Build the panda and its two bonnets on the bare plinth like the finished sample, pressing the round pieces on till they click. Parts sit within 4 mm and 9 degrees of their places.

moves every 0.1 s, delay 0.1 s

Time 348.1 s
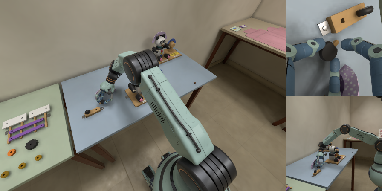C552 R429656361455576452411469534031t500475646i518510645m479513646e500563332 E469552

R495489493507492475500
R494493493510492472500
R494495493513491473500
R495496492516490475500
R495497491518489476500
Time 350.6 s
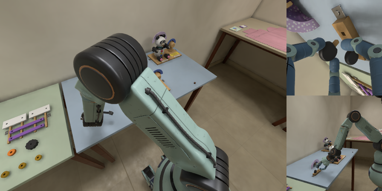C552 R424652343460569561442532426031t500475646i518510645m478513646e490533293 E469552

hold
R500506500500499501500
R501511500500499502500
R501510500
R500507500
R500505500
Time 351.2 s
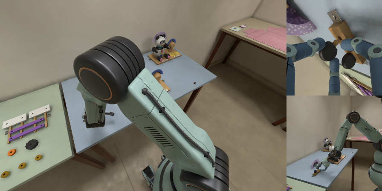C552 R425656343459568561442531425031t500475646i518510645m478513646e488536295 E469552

R500504500
R500504500
R500503500
R500502500
hold
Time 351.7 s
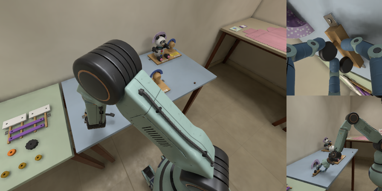C552 R425658343459568561442531425031t500475646i518510645m478513646e487537295 E469552

hold
hold
R500501500
R500502500
R500503500
Rm502497499
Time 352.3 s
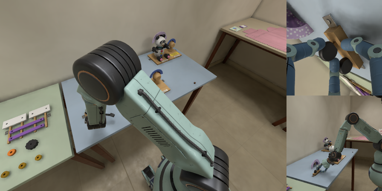C552 R425659343459568561442531425031t500475646i518510645m478513646e486538295 E469552

Rt500501500m501499500
Rt500499500i501501500m499501500
Rt500498500i502501500m498501500
hold
Ri503502500m499500500
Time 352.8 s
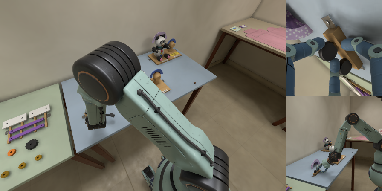C552 R425659343459568561442531425033t500474646i519511645m477514646e486538296 E469552

Ri503502501
Ri503502501
hold
hold
R501489498500502500500i501501500
R502480496501505500500
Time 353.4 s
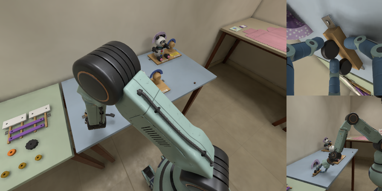C552 R425659343459568561441531425038t500473646i523513646m476514646e486538295 E469552

R500482497502514499500
R498490498503524498500
R498495498501528497500
R499496499497528497500
R499495500493527497500
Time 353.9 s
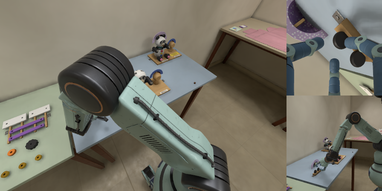C552 R426651342485567572420535451038t500473646i523514646m476514646e484537289 E469552

R499495500489526498500t500504500i497498500m504498500
R500496501485524499500t500503499i497498499m504497499
R500495502482521501500t500503500i497498500m503498500
R500495502480518503500t500502499i497498499m503498499
R500495502478516505500t500501501i499500501m500500501
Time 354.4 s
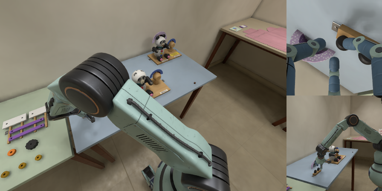C552 R426649342516584552406529482031t500477646i520512646m480512646e481542290 E469552

R499496503476513508500t500502500i497499499m503498499
R499496504476511511500t500498501i501501501m499500501
R499498506476508514500t500499500i501500500
R499499506479505515500i501500501
R499499504487503510500
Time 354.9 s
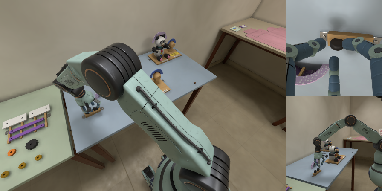C552 R425647343506600508400506494030t500477646i520512646m480511647e486542301 E469552

R499500501495501504500
hold
hold
R500506503500501500500
R498512505500502500500
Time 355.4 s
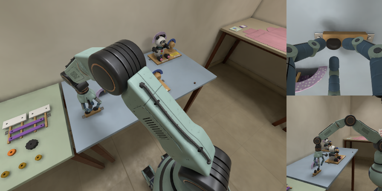C552 R424647343500600500400500495030t500477646i520511647m480511647e489542305 E469552

R498516505
R499516503500501500500
R500513501
R500510500t500504500i495497500m505497500
R500506500
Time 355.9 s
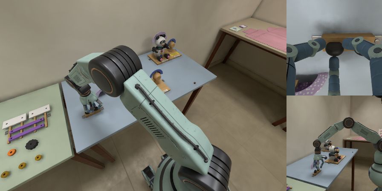C552 R423655345500600500400500497030t500477646i520511647m480511647e486546307 E469552

R500503500t500504501i495497500m505497500
Rt500504501i495497500m505497500
Rt500505500i495497500m505497500
Rt500506499i499500499m501500499
Rt500504498i495498497m506497497
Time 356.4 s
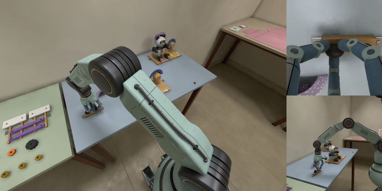C552 R423656345500600500400500497016t500483647i513507647m485508648e486547307 E469552

Rt500508496i489494494m514492493
Rt500513493i483491490m520487488
Rt500514493i482492490m522486486
Ri485497492m522485485
R500497500t500509495i488501495m520486487
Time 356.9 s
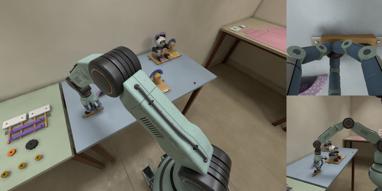C552 R423656345500600500400500498007t500489644i507500643m486509647e486547307 E469552

R500495500i488502495m520485486
R500492499t500506497i490504497m517486489
R500490499t500504498i492507498m515487490
R501490500
R500492500i492507498m516486489
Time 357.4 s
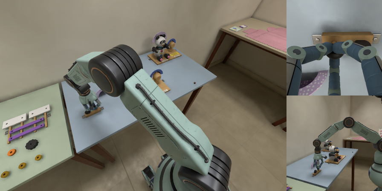C552 R423653345500600500400500497007t500489645i507501643m485509647e486546307 E469552

R500495500m518486488
hold
Rt499504498m517486489
hold
R501498501
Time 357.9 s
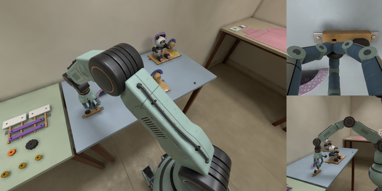C552 R423651345500600500400500497008t500489644i507502643m485508648e487544306 E469552

R504486503t500506497i492498496m517491491
R510474506
R523472513
R535476520500499500500
R541480524500498501500i491500496m515489491
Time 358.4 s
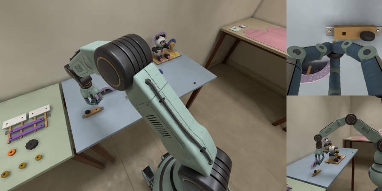C552 R430641350500600500400500497007t500489644i508500643m486509647e492539306 E469552

R542481525
R542478525501499501500
R540476523501498501500
R540473523i491501496m514488491
R539473523500498500500
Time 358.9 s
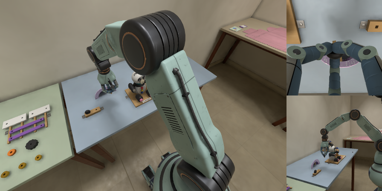C552 R453629363497600501400497494007t500489644i508500643m486509647e507528307 E469552

R538472523i490501496m515488491
R538472522500499501500i491502496
R539472522501498501500m515488491
R538473522
R537475522500499500500i490501496m516487490
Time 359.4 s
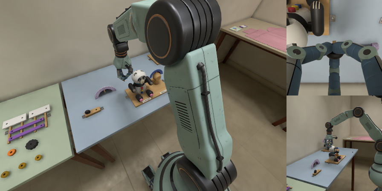C552 R474613377495600501401495491007t500489644i507500643m485509648e519522307 E469552

R534480521500499500500
R525494516500499500500i491502497m515488491
R515507510
R507508505
R502503501
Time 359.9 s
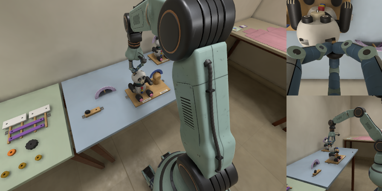C552 R487609385494600501401494489007t500489644i507500643m485508648e525522309 E469552

Ri491503496
hold
R499500500501500500500
R498503500502502501500
R497506499503503501500
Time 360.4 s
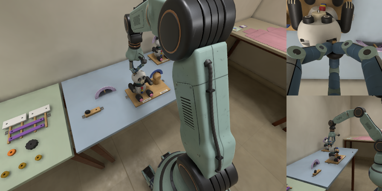C552 R487609386494600502401494490007t500489644i507501643m485508648e525522309 E469552

R498506499502502501500
R499505500
R500505501
R500505500i491503497m515487490
R500504500
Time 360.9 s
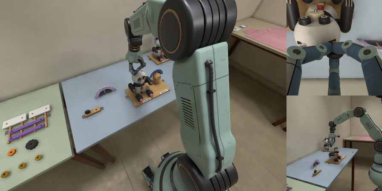C552 R487612386493600505401493492007t500489644i507501643m485508648e525521308 E469552

R500503500
hold
hold
hold
R500502500
R500504500
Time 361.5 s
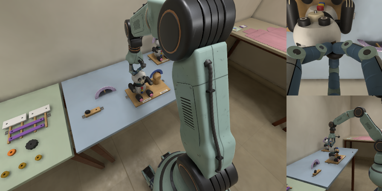C552 R487614386493600505401493492007t500489644i507501643m485508648e525521309 E469552

R500505500
R500505500t500504498i493503498m512490493
Rt500501499i498501499m504497498
R500501500t500499500i501501500m499500500
Rt500497500i503502500m497501500
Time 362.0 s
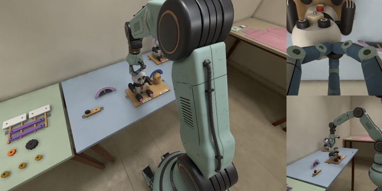C552 R487616386493600505401493492008t500489644i507501643m484509648e525522309 E469552

Rt500495500i505503500m496502499
hold
Rt500496501m498501500
hold
Rt500497501
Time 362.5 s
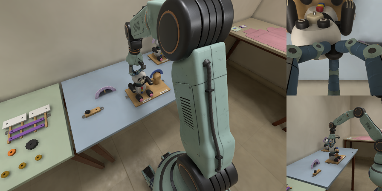C552 R487616385493600505401493492017t500485644i512504643m480511647e525522309 E469552

Rt500496501
hold
Rt500496502
hold
hold
Rt500496502
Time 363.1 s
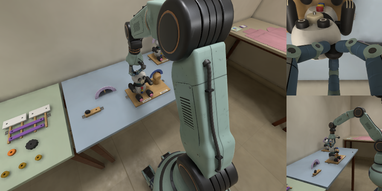C552 R487616385493600505401493492018t500484644i512504643m480511648e525522309 E469552

hold
hold
Rt500496502
hold
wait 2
Rt500495502
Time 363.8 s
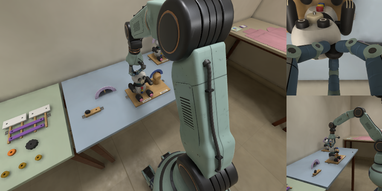C552 R487615385493600505401493492019t500484644i512504643m480511648e525522309 E469552

hold
hold
Rt500495503
hold
hold
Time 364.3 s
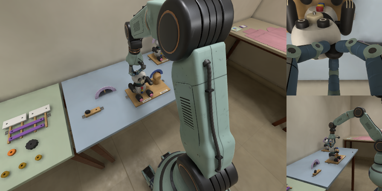C552 R486615385493600505401493492019t500484644i512504643m480511648e525522309 E469552

hold
hold
hold
R498489498t500490503i505504502m499501500
R492479493t500487503i506506503m500501499
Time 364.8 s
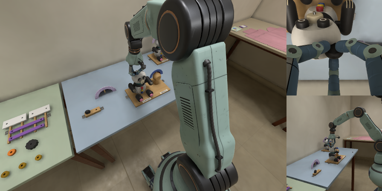C552 R486615386493600505401493492019t500484645i512504643m480511648e525522309 E469552

R478488485t500495500i506506503
R465505477500501499500t500502499i504504502
R460516475499501499500
R460520476499501499500i501502501
R461522477
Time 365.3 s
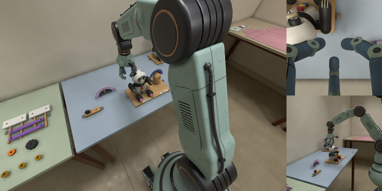C552 R473613376494600504400494493030t500476647i519510646m480512647e521521305 E469552

R461522477499500499500
R459522476
R460522476499501499500
R461522476
R461522477499501500500
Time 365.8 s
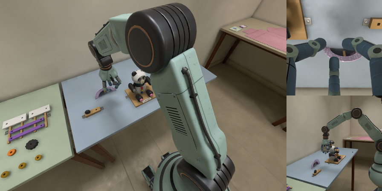C552 R452626362497600503400497494030t500477647i519512647m480512647e509526305 E469552

R460522477
R460522476499500499500
R460522476
R461522477499501500500
R463521478499501500500
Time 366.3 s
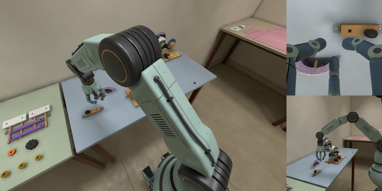C552 R430638349499600502400499495030t500477647i519512647m480512647e495535304 E469552

R467519480
R472516482500500500500
R478512486
R487506493
R496502498
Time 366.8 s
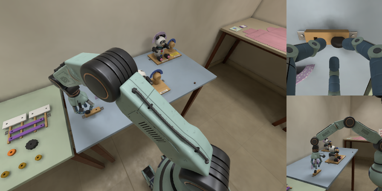C552 R414647338500600501400500496030t500477647i519512647m480512647e483546302 E469552

hold
hold
R499509502499500500500
R498518504
R499520504499500499500
